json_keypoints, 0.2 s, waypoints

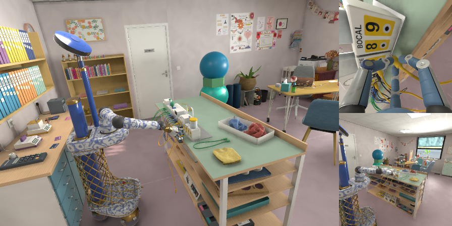R 675 -208 900, 74 26 -62, -67 15 -73, 14, tips 0 -12 145, 15 8 146, -14 7 146. Base. Camera 295 -1567 1660, 19 91 -36, 97 -24 -8
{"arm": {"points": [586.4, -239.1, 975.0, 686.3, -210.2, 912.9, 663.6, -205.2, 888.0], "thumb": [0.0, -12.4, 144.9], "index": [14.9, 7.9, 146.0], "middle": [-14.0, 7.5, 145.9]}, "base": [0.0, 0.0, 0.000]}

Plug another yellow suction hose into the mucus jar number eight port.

{"arm": {"points": [586.8, -237.4, 977.2, 682.1, -209.4, 909.0, 668.7, -206.8, 894.4], "thumb": [0.0, -12.8, 145.2], "index": [5.3, 6.0, 141.9], "middle": [-5.3, 6.0, 141.9]}, "base": [-0.1, 0.0, 0.000]}
